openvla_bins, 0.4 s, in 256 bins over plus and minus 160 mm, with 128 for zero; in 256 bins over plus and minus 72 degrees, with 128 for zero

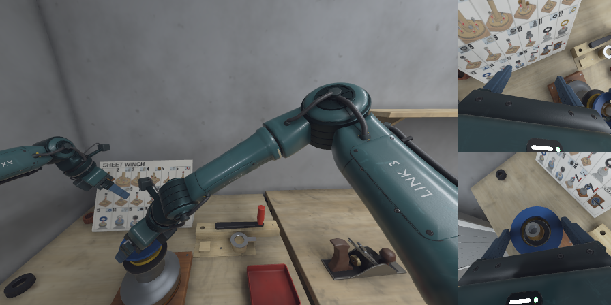R -221 218 392, -60 63 49, 39 -31 87, 103. L -390 134 535, 28 67 69, 85 16 -51, 88. Base. Head -18 19. Camera 541, 0 -94 -33

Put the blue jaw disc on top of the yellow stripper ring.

128 132 129 128 128 128 216 128 128 128 128 128 128 205 128 128 128 128 128
